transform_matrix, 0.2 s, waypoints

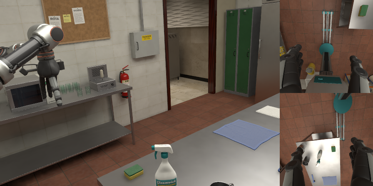R 444 -414 571, 0 0 -100, 0 100 0, 126, tips 0 -75 145, 23 74 147, 0 74 147, -23 74 147. L 519 45 514, 0 0 -100, 0 -100 0, 126, tips 0 76 145, 23 -74 147, 0 -74 147, -23 -74 147. Base. Camera 288 -1309 821, 49 82 -30, 84 -54 -8
right matrix: -1.000 0.000 0.002 0.444 0.000 1.000 0.000 -0.414 -0.002 0.000 -1.000 0.571; gripper: 0.126; thumb: 0.000 -0.075 0.145; index: 0.023 0.074 0.147; middle: 0.000 0.074 0.147; ring: -0.023 0.074 0.147
left matrix: 1.000 0.000 0.001 0.519 0.000 -1.000 -0.001 0.045 0.001 0.001 -1.000 0.514; gripper: 0.126; thumb: 0.000 0.076 0.145; index: 0.023 -0.074 0.147; middle: 0.000 -0.074 0.147; ring: -0.023 -0.074 0.147
base: 0.000 0.000 0.000

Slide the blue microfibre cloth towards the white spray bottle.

right matrix: -1.000 0.001 0.000 0.446 0.001 1.000 0.000 -0.414 0.000 0.000 -1.000 0.570
left matrix: 1.000 0.000 -0.001 0.520 0.000 -1.000 -0.001 0.045 -0.001 0.001 -1.000 0.514
base: 0.024 0.001 -0.037
